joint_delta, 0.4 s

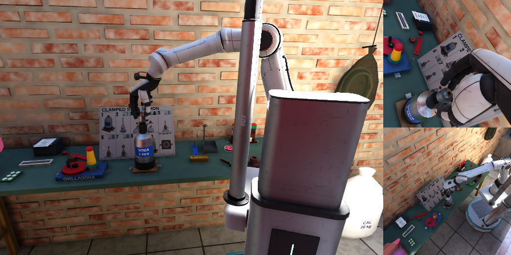R joints -79 12 93 -27 46 12, 203 637 282, 0 -1 -100, 45 89 -1, 43, tips 21 34 176, 34 99 178, 9 98 178, -14 57 94, -30 55 84. Torso joints 471. Base. Camera -720 150 586, 91 24 -33, 25 -97 1

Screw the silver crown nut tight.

R561510487782491049501t500500500i500500500m500500500r500500500l501500500 B500500500
